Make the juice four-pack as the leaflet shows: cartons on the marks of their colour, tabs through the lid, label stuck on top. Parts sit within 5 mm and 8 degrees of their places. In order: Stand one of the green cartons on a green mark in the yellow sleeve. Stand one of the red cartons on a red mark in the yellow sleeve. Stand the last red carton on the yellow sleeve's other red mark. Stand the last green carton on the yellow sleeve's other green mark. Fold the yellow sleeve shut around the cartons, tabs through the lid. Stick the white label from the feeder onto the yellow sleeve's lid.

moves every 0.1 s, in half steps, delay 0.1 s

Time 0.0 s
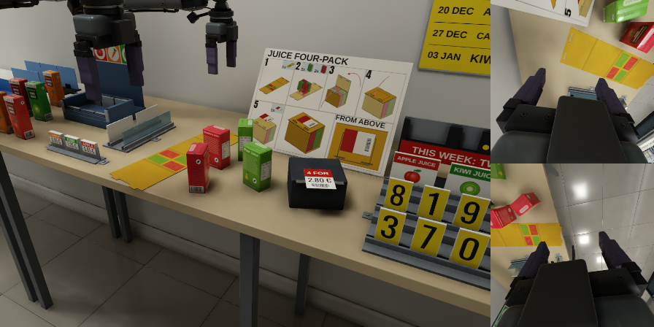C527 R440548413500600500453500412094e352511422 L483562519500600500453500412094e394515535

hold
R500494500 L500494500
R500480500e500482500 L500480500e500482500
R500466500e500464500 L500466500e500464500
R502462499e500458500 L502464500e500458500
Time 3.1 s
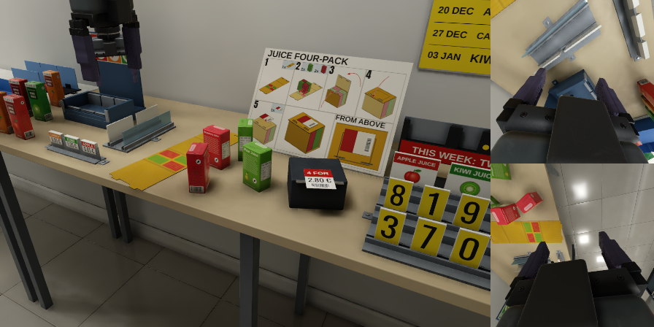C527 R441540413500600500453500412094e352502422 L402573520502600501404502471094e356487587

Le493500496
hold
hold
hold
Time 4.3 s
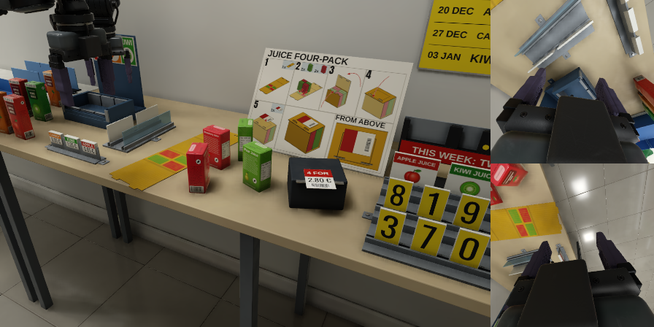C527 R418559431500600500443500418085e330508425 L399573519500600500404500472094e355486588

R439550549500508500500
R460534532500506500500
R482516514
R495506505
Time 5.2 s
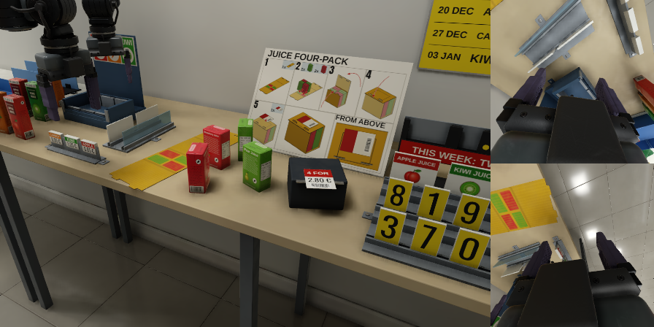C527 R406569441500600500438500421085e317508426 L399573519500600500404500472094e355486588

L504500499 B527503531
B537505542
B547506551
B554508559
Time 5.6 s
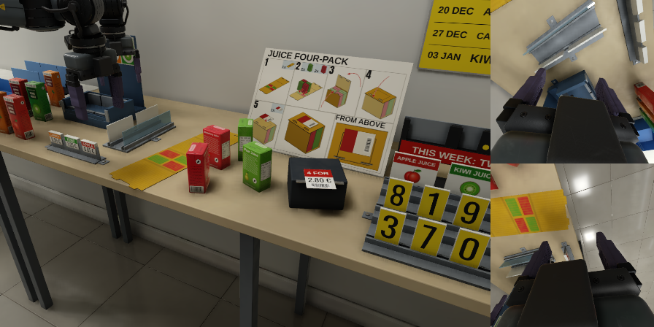C527 R422569443500600500447500415085e333508420 L408573521500600500407500462094e356486585

B559509566
B562510571
B564510572
B564510571
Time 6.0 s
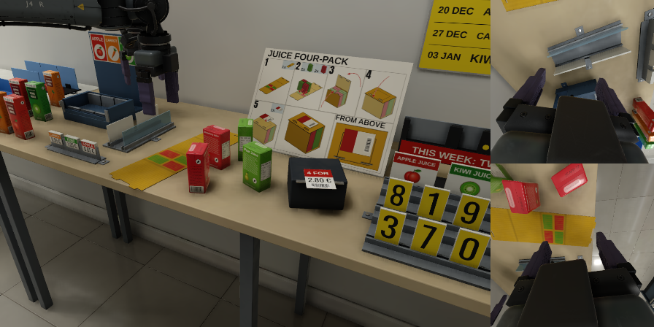C527 R456569453500600500465500406085e371508412 L425573526500600500417500444094e361486579

B562510569
B557509565
B551508558
B543507549
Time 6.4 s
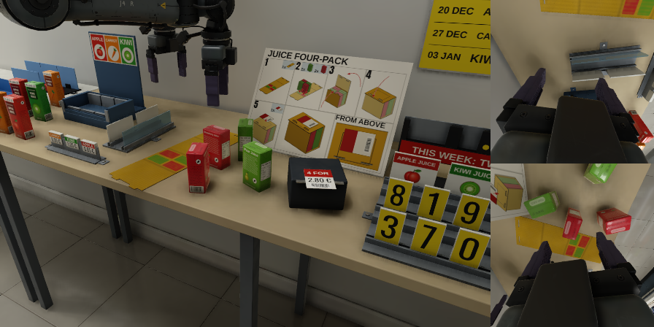C527 R486569470500600500485500401085e412508412 L441573535500600500430501428094e368486573

B534505538
B524503527
B513501515
hold
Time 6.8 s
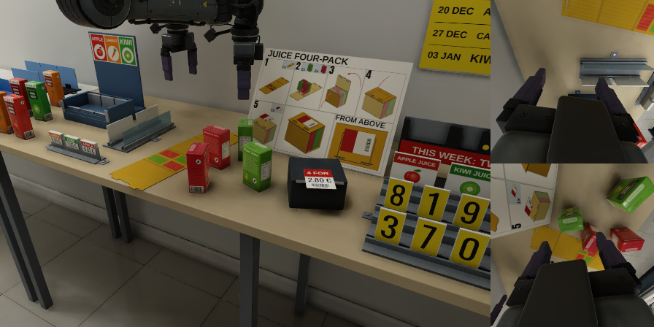C527 R500569481500600500496500400085e436508416 L449573541500600500438501421094e372486571

hold
hold
hold
hold
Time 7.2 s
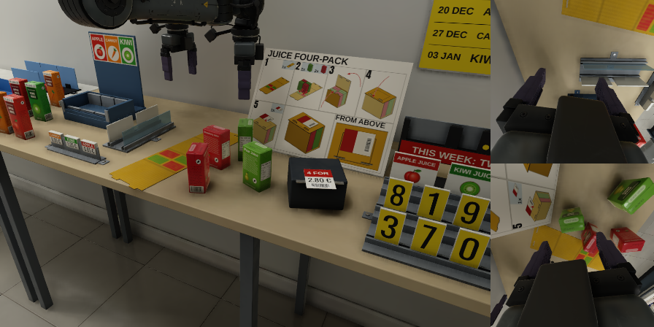C527 R500569481500600500496500400085e437508417 L448573541500600501439500421094e372486570

hold
R502528500 L500500500500500500460
R502554499 L500500500500500500460
R502564499 L500500500500500500460
R502560499 L500500500
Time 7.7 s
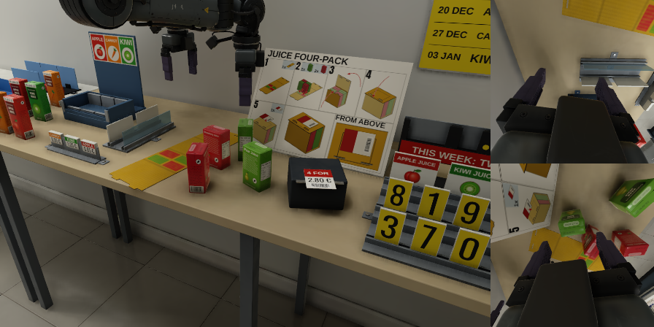C527 R500575481500600500496500400085e436508418 L448573541500600501439501421094e372486570

R502536500500502500500 L500500500500500500460
R500512500 L500500500500500500460
L500500500500500500460
L500500500500500500460
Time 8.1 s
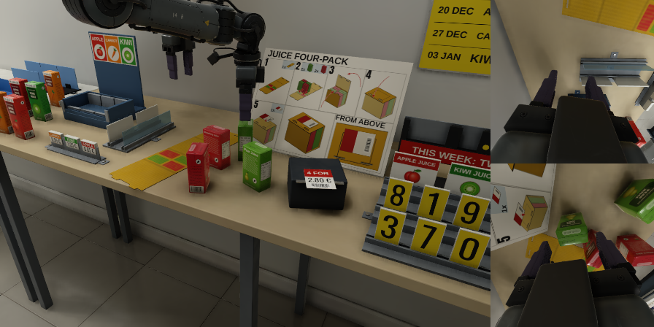C527 R501583481500600500495500400085e436508421 L448573541500600501439501421047e372486570

L500500500500500500467
L500500500
hold
hold
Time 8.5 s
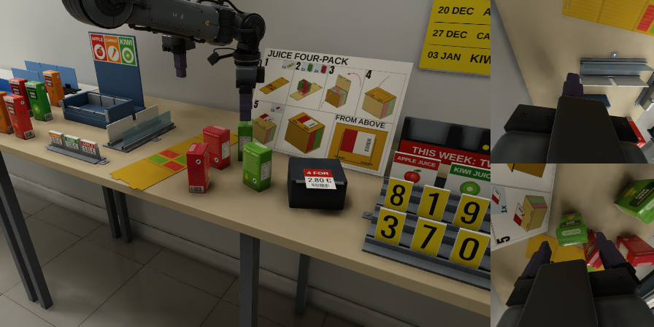C527 R501583481500600500495500400085e436508421 L448573541500600501439501421000e372486570

R500510500
R500522500500498498500
R500534502
R500544500
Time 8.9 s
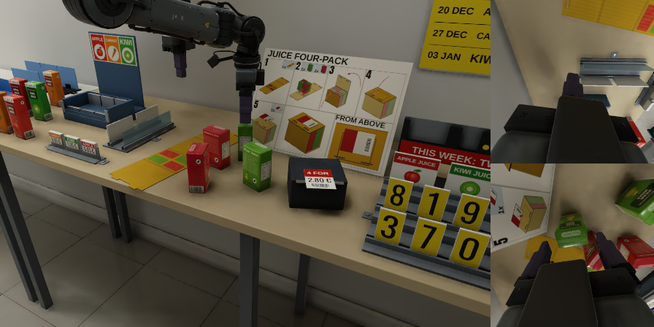C527 R501585481500600500496500400085e436508422 L448573541500600501439501421000e372486570

R500538500
R500526500
R500514500
hold
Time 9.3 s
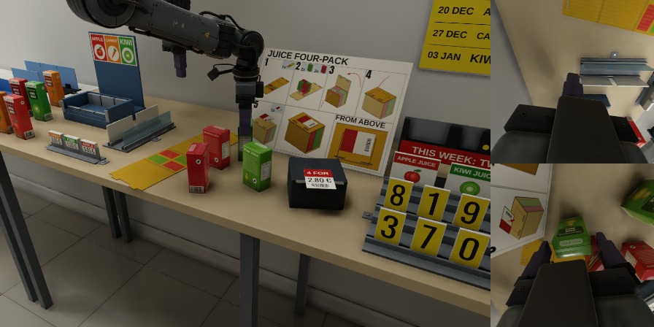C527 R500593480500600500496500400085e436508424 L448573541500600501439501421000e372486570

hold
R500500500500500500474
hold
hold
hold
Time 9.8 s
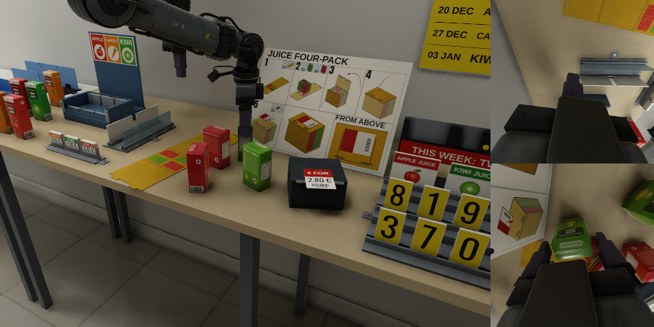C527 R500594481501600500496500400084e436508424 L448573541500600501439501421000e372486570

hold
hold
hold
hold
R500480500
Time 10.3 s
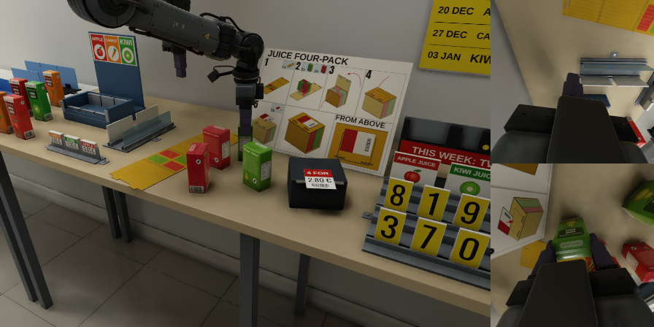C527 R500594481501600500496500400062e436508424 L448573541500600501439501421000e372486570

R500454500
R502422500
R500398500
R492388500500496500500
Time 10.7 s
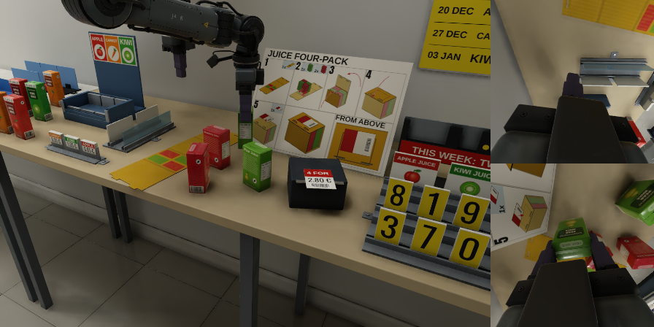C527 R500581481501600500496500400062e436508421 L448573541500600500439501421000e372486570

R478396499500492500500
R450424496500480502500
R419454493500466502500
R395480492500456500500
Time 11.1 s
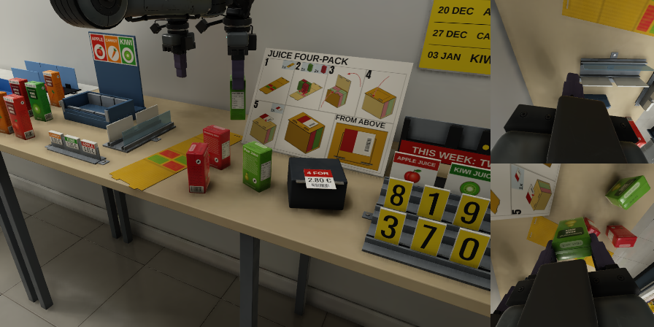C527 R492562480500600500507500400062e436508412 L449573541500600500439501421000e372486570

R387494492500450500500
R383498491500446500500
R381498492500444500500
R379498490500446500500
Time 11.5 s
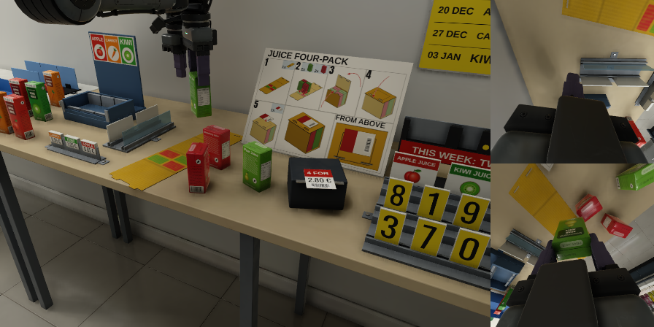C527 R467560478501600500545500410062e431505397 L448573541500600501439500421000e372486570

R385500491500448500500
R399516493500454502500
R419536495500462502500
R451562499500478502500
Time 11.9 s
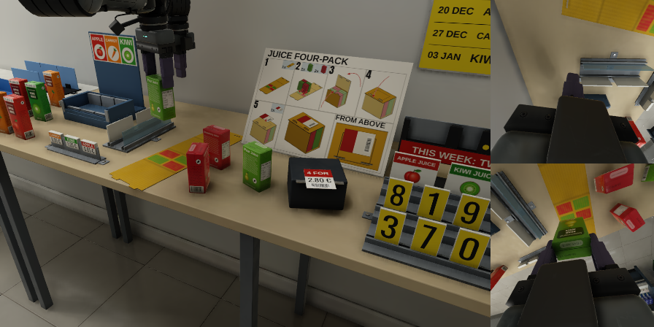C527 R443563475500600500574500433062e437501386 L448573541500600500439500421000e372486570

R482584500500490500500
R496592501
R500586502
R500564500
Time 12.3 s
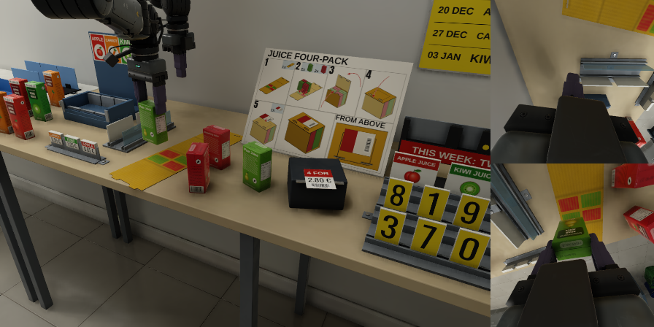C527 R439581475500600500579500439062e440502387 L448573541500600501439501421000e372486570

R502542500
R502520500
hold
hold
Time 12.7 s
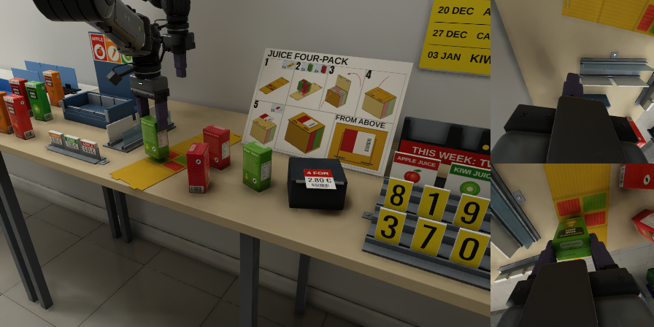C527 R439589475500600500579500439062e440503390 L448573541500600501439501421000e372486570

R500502498
R500508500
R500512500
R500514500
R502512500
